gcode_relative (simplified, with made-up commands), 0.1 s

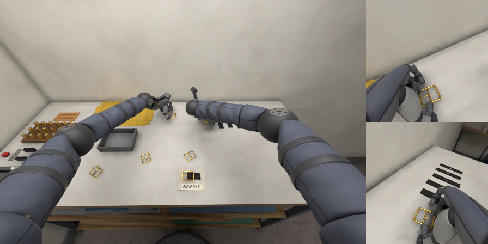R 703 -138 11, 42 5 -91, 14 -99 1, 27, tips 16 18 106, 16 76 107, 6 43 74, -10 40 66, -21 39 60. L 737 66 10, -5 -42 -91, -99 10 0, 27, tips 16 -18 106, 16 -76 108, 6 -44 74, -10 -40 66, -21 -39 59. Base. Head 0 46. Camera 132 0 574, 69 0 -72, 0 -100 0

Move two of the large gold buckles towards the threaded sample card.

T1 G91 G1 X0.2 Y0.1 Z-3.2
T2 G91 G1 X0.1 Y-0.2 Z-3.0
